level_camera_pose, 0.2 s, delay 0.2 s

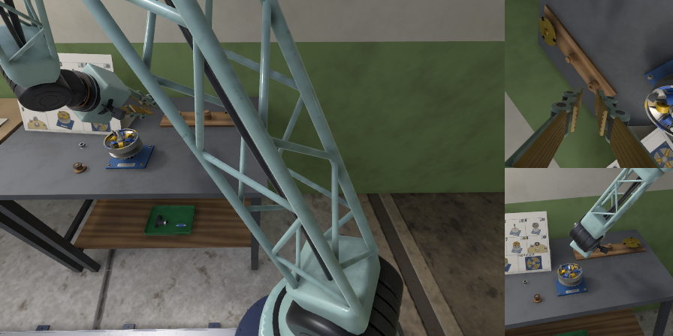R -346 432 674, 21 64 74, -71 62 -34, 25. Base. Camera 607, 0 74 68, 100 0 0
R413608419521564574429562466025 B500500500

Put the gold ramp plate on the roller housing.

R429610427530566569473575439025
